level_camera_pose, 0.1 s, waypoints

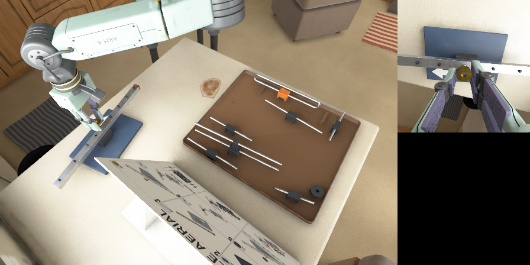R -316 555 405, 1 100 0, -36 0 -93, 23. Base. Camera 671, -4 84 54, 100 4 0
R421639351501600500464500407023 B500500500

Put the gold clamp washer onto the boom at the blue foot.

R421641351500600500464500407014
